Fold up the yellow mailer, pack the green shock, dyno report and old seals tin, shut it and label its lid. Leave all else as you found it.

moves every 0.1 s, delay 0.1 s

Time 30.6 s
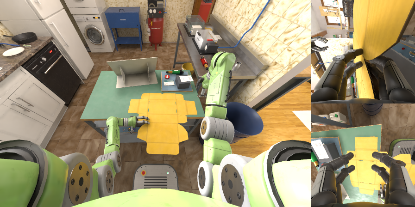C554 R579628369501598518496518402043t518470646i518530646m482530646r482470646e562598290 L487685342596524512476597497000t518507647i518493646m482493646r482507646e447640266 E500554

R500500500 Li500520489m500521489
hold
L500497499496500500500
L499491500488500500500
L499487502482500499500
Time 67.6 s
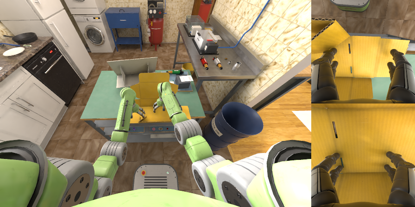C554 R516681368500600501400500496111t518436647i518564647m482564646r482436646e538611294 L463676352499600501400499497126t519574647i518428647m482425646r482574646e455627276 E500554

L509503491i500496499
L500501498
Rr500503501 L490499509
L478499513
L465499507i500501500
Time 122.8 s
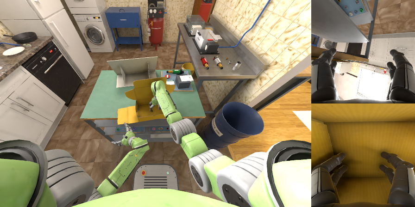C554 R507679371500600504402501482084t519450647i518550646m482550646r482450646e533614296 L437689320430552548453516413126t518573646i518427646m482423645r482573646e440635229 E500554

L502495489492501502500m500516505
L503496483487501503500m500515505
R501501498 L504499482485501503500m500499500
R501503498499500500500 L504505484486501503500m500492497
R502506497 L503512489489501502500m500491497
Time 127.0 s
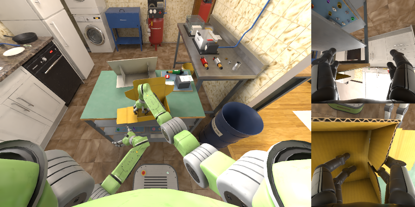C554 R472679361479598496404478484036t519469644i518521643m482520643r482483642e523613297 L437696320429558540449497414126t518573646i518427646m482427647r482573646e443636233 E500554

R504503499t500496503i500505503m500505503r500494504 L497498513
R505503498t500492505i500511505m500510505r500488506
R505503498t500484506i500521506m500520506r500478507 L499495500500502500500
R505504499t500488505i500512504m500511504r500486504 L497488500500503499500
R506506499t500481505i500511502m500511502r500482504 L494478500499506498500
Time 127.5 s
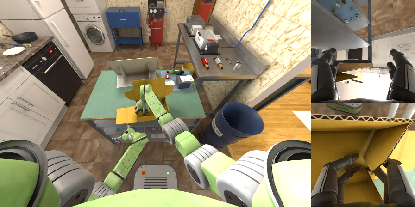C554 R473680361476597496404476484022t519483642i518521645m482521645r482484643e525615296 L436695326430558542448499415126t518573646i518427646m482427647r482573646e446637234 E500554

R506508498t500479504i500507500m500508500r500479503 L492469501498509497500
Rt500476504i500506500m500506500r500478503 L494464503497510496500
Rt500476503r500478502 L499462504497509496500
Rt500478503r500480502 L505462506498509497500m500499499
Rt500479502i500501500m500501500r500481502 L510466507498509497500m500498499
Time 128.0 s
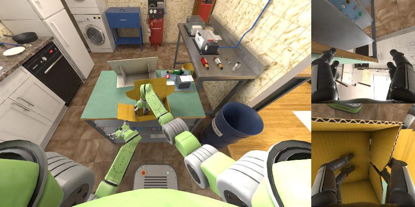C554 R474679362476597496404476483046t518471645i518533646m482533646r482470645e525614297 L433680328441564549436499423126t518573646i518427646m482428647r482573646e445632225 E500554

R505512497t500478502i500503500m500503500r500481502 L508479505498505498500
R503513497t500479501i500503500m500504500 L503494502
R502513497t500478501i500505500m500505500r500481501 L497512499501497501500
R502514497t500480500i500505500m500505500r500482500 L494526497503493503500m500497498
R502514497t500480499i500505500m500505500r500482500 L494533497503491504500
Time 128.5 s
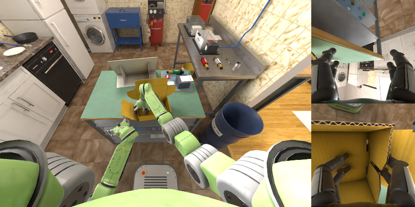C554 R473678362477597497404477484062t518459646i518537646m482537646r482459646e524614297 L435673329446567552431500428126t518573646i518427646m482428647r482573646e445630224 E500554

R503513497t500491500i500498500m500498500r500501501 L498532497502492503500m500497499
R504505497t500505500i500487498m500487498r500517499 L501520499501495502500
R504493497t500516499i500475495m500475495r500530495 L501508500m500499500
R501474498t500520497i500475494m500475494r500531493 Lm500501500
R501456499t500501500i500510502m500511502r500491501 Lm500502501
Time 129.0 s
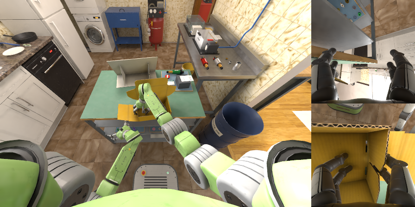C554 R473678360478597495404477484051t518461646i518528645m482528645r482470645e524614295 L433685327438562547439500421126t518573646i518427646m482425646r482573646e444633226 E500554

R510458500500500499500t500489501i500523504m500523504r500477504
R523470502500500496500
R537483507501500493500 L501499499
R547494510501500491500
R552500511501500489500
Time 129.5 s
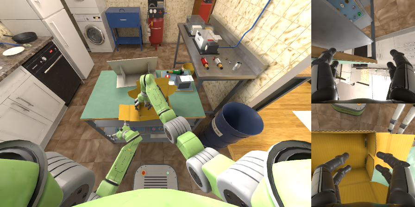C554 R481661362481598497403481484066t518459646i518541647m482541647r482459646e527609296 L433685327438562547439500421126t518573646i518427646m482427647r482573646e445633226 E500554

R553501510501501489500
R547506508501501490500
R540513506501500492500e510500499 Le500501500
R525529503501500494500
R510542501
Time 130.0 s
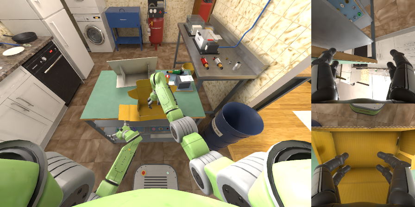C554 R506664367498600499401497484068t518458646i518542647m482542646r482458646e533609295 L433685326438562547439499421126t518573646i518427646m482427647r482573646e444633226 E500554

R502542499
R500531499
R500523498
R500518498
R501516497
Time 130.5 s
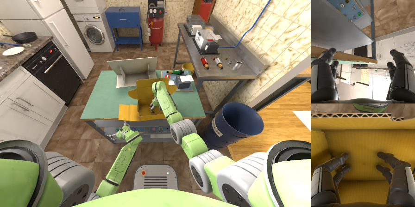C554 R508681367500600499401500484068t518458646i518542647m482542646r482458646e534615295 L433685326438562547439499421126t518573646i518427646m482427647r482573646e444634225 E500554

R502516497m500501501r500501501
hold
Rt500500501m500502501r500502502
Ri500501502
hold
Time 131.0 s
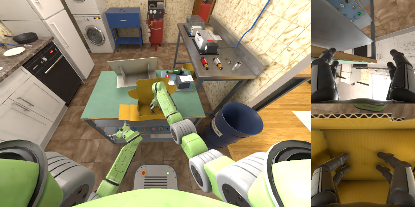C554 R508681369500600501401500484067t518458646i518541646m482541646r482457646e534615297 L433685327438562548439500421126t518573646i518427646m482427647r482573646e444634227 E500554

L501501503
Rm500502501 L501502504
Rm500503501r500502502 L500502504
Ri500502501 L500501503
hold
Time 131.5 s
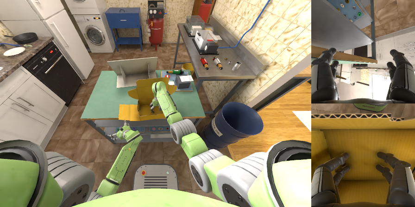C554 R508681369500600501401500484067t518458647i518541646m482541646r482457646e534615297 L433685328438562548439500421126t518573646i518427646m482427647r482573646e445634228 E500554

Rm500503501r500502502
Rt500499500i500502502
L504502506
L508503511500501500500
Rm500504501 L507503510
Ri500502501r500502501 L503502505
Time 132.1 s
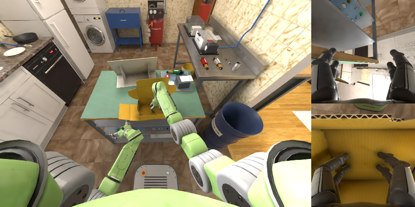C554 R508681369500600501401500484068t518458647i518542647m482541647r482458647e534615297 L435686330438562548439500421126t518573646i518427646m482427647r482573646e445635230 E500554

hold
Rm500504500
hold
Ri500502501 L500498502
L500496503500501500500m500499499
L501495503499502500500
L500495503499502499500
